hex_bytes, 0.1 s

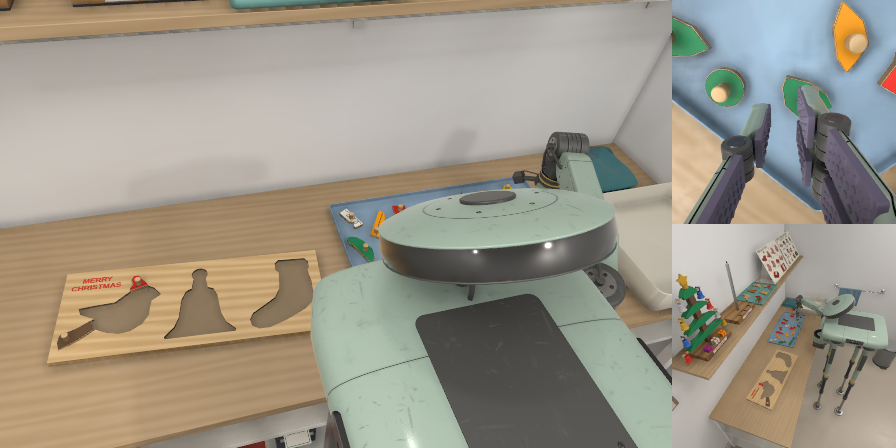R 552 910 914, -1 100 0, 49 1 87, 19. Base. Camera 976, 4 72 70, 100 -6 0

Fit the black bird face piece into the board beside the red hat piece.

752895819800800800D7D800800800
